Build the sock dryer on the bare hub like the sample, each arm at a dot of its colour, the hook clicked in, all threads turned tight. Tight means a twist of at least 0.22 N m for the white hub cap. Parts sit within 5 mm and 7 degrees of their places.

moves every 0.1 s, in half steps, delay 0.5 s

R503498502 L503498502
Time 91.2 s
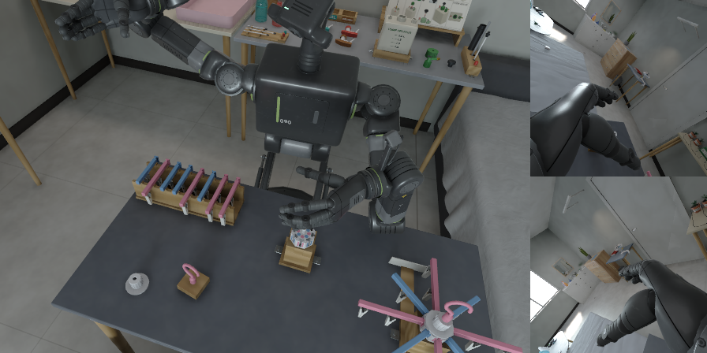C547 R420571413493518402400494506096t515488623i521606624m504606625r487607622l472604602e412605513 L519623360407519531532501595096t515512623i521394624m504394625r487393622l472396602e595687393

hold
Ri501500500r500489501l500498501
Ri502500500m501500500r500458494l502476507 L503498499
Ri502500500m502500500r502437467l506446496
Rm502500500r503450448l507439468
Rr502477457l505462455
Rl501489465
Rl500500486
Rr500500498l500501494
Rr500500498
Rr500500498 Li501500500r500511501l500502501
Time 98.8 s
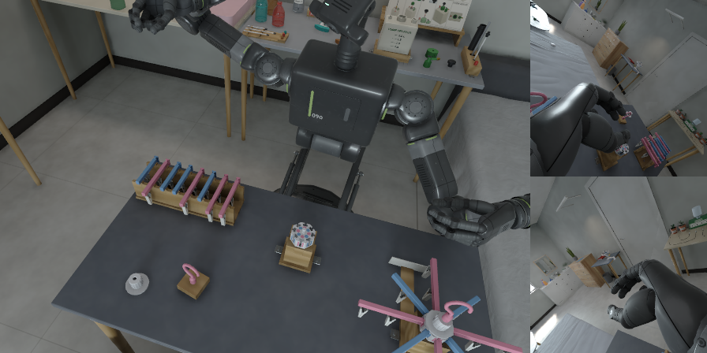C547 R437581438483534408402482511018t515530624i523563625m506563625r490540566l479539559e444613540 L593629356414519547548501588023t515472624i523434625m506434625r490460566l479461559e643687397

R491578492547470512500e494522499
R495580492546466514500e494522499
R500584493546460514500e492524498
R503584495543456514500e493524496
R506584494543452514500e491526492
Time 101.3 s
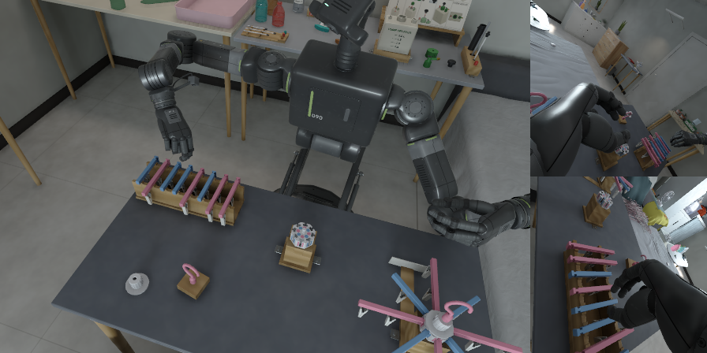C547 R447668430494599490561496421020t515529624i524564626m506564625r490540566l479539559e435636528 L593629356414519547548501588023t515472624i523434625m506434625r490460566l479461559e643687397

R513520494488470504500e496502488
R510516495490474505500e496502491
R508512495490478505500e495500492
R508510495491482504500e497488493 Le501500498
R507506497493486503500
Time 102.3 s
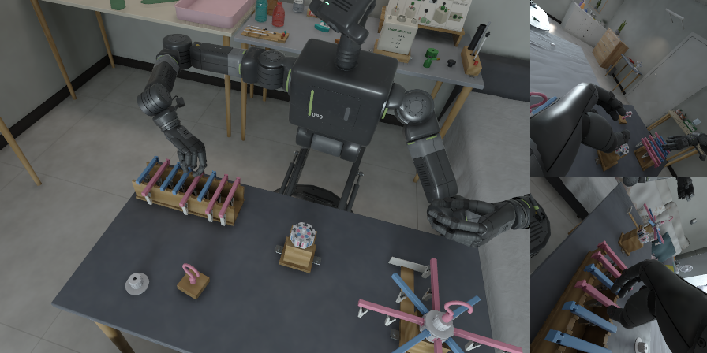C547 R453679425495595468594493467020t515529624i524564626m506564625r490540566l479539559e433637522 L593629355414519547548501588023t515472624i523434625m506434625r490460566l479461559e643686398

hold
hold
R501496503
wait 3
R507510504497498501500
R512524507
R511534509500498500500
R508534507
R504532505
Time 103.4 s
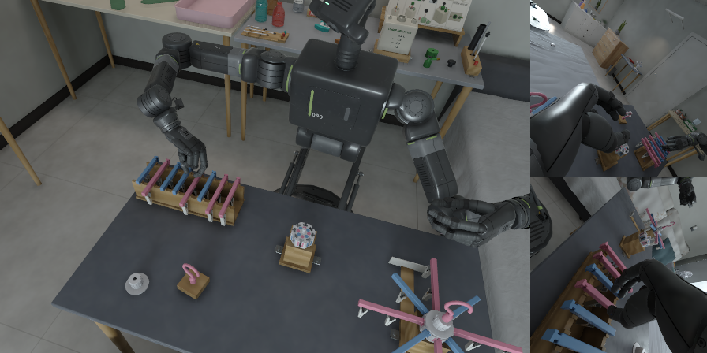C547 R454680425496594466595493470020t515529624i524564626m506564625r490540566l479539559e433636522 L593629356414519547548501588023t515472624i523434625m506434625r490460566l479461559e643686398

R503526502
R502514501
hold
hold
hold
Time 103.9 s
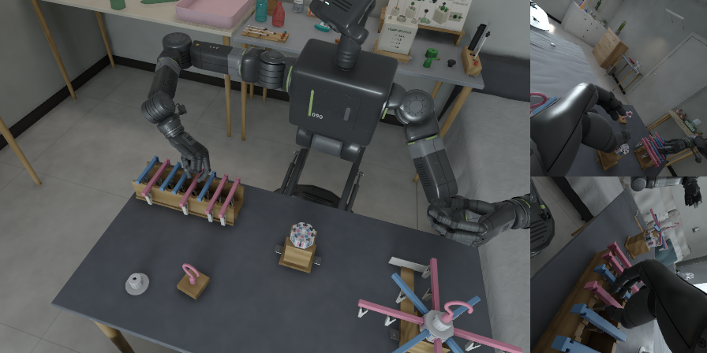C547 R456687426496594466596493471020t515529624i524564626m506564625r490540566l479539559e433636523 L593629356414519547548501588023t515472624i523434625m506434625r490460566l479461559e643686398

Rt500505500i500495500m500495500
hold
Rt500505500i500494500m500495500
Rt500505500i500494500m500495500
Rt500501500i500494500m500499500
Rt500504499i500498499m500498499
Rt501512496i499495498m500495497r500500499l500500499
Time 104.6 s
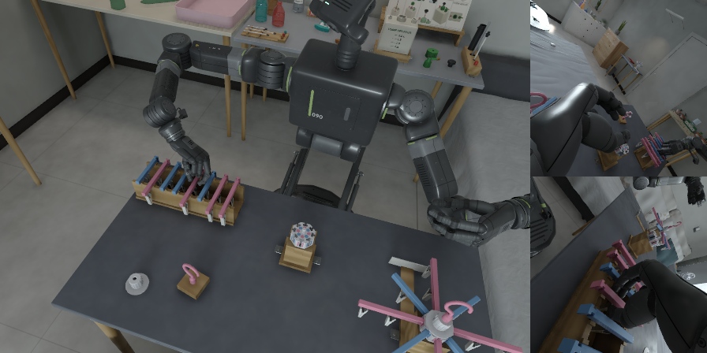C547 R456690426496594465596493471018t515530624i524564626m506563626r490540566l479539559e433637522 L593629356414519547548501588023t515472624i523434625m506434625r490460566l479461559e643686398

Rt502519493i498492496m500491496r500500497l500500497
Rt502521492i498490496m500490495
Ri498489496r500500497l501501497
Rr500500497l501501498
R502494501l501501498
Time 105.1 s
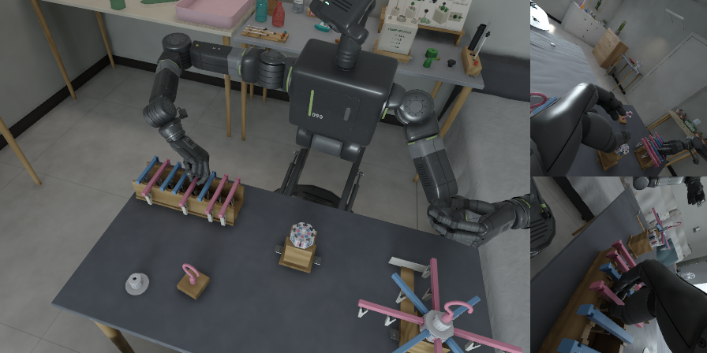C547 R456689426496594465596493471010t515533625i524557626m506559626r490540566l479539559e433637522 L593629356414519547548501588023t515472624i523434625m506434625r490460566l479461559e643686398

R502478501r500500497l500500498
R501454503
R501418503i497490496r500501497l500500498
R502392501
R509374494
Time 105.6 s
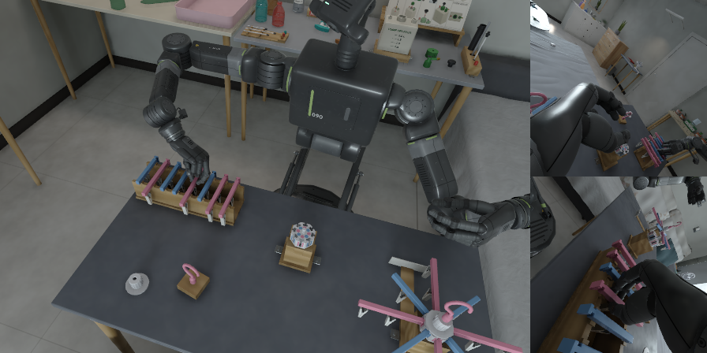C547 R456690426496594465596493471007t515536624i525557626m507558625r490540562l479540555e433637522 L593629356414519547548501588023t515472624i523434625m506434625r490460566l479461559e643686398

R522380483t503520492r500501499l500501499
R549408457e488468443 Le501500498
R578442433497500501500e487462422
R596474415t503520493r499501499l500501499e491460406
R599492413e496466399
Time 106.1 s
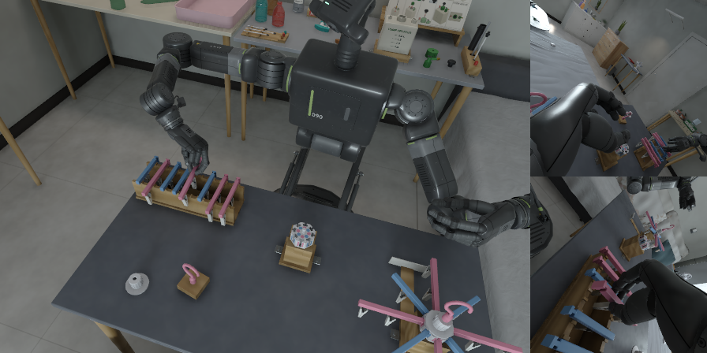C547 R456676426496594465596493471007t515536624i524557625m507558625r490541558l479540552e433636523 L593629356414519547548501588023t515472624i523434625m506434625r490460566l479461559e643686398

R600498411e502464392
R599500413497500501500
R599498413
R600500411
R602500409496500500500e538472383
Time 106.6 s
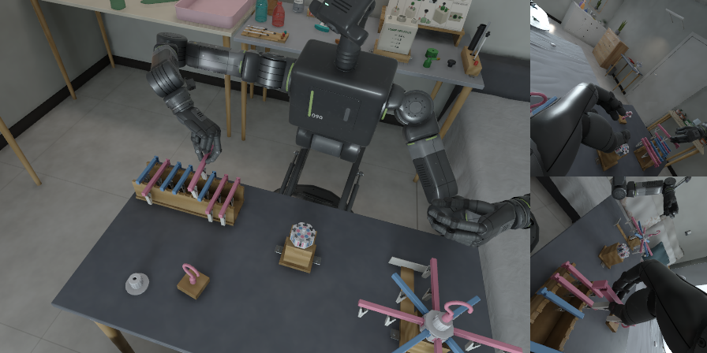C547 R469657414496593465596494471007t515536624i524557625m507558625r490542557l478541551e430629508 L593629355414519547548501588023t515472624i523434625m506434625r490460566l479461559e643687397

R602500409e549466387
R600498411
R599496413
R596506415496500500500t504520492m498490495r500501500e568492399
R589512418e571494410
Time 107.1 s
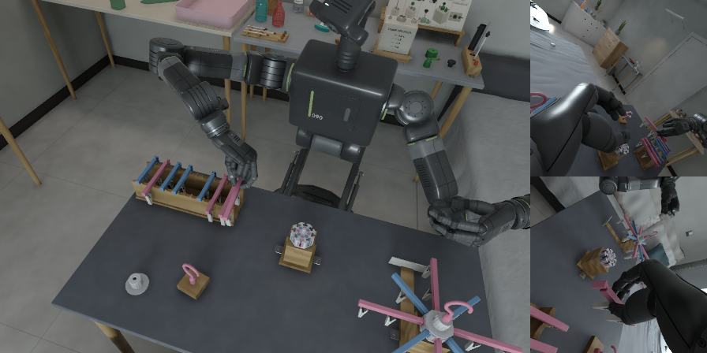C547 R493657392495593464596494472007t515536624i524557625m507558625r490542556l478542551e434620480 L593629355414519547548501588023t515472624i523434625m506434625r490460566l479461559e643686397

R574528432e560506429
R555542452e548516445
R529558475
R509560489
R498558499
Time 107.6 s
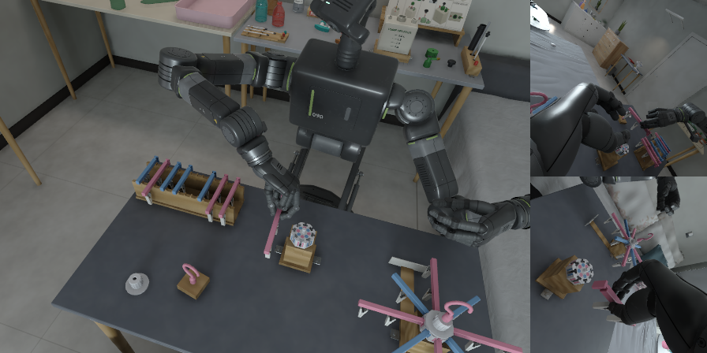C547 R517657370495593463596494472007t515536624i524557625m507558625r490542556l478542551e448614453 L594629356413519547548501588023t515472624i523434625m506434625r490460566l479461559e643686398

R499546502
R499526502
hold
R498500503
R498498503
